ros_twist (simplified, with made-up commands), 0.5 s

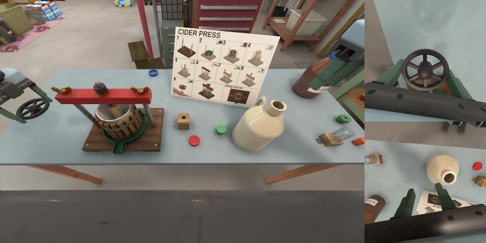R 452 -347 1050, 0 0 -100, -30 95 0, 46. L 480 508 912, 0 0 -100, 95 -32 0, 88. Base. Head 0 56. Camera 201 0 1250, 56 0 -83, 0 -100 0

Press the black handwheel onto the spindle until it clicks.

right_twist: {linear: {x: 0.000, y: 0.000, z: 0.000}, angular: {x: 0.00, y: 0.00, z: 0.00}}
right_gripper: {position: 0.046}
left_twist: {linear: {x: 0.002, y: -0.101, z: 0.209}, angular: {x: 0.00, y: 0.00, z: 0.07}}
left_gripper: {position: 0.078}
cmd_vel: {linear: {x: 0.000, y: 0.000}, angular: {z: 0.000}}
head: {pan: 0.00, tilt: 0.00}
